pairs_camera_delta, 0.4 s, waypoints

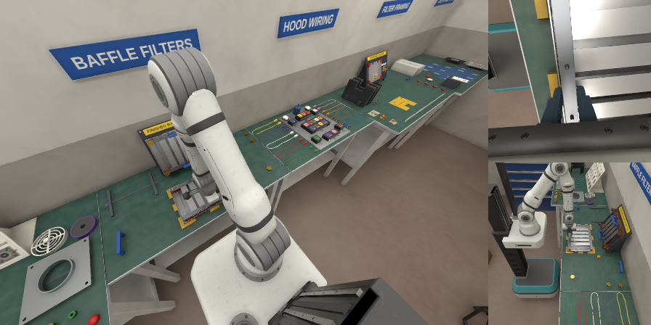R -157 190 787, -3 61 79, -55 -67 50, 19. Base. Camera 769, 0 -64 -77

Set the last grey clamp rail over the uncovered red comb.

position x=+0 y=+0 z=+0 grip=+15
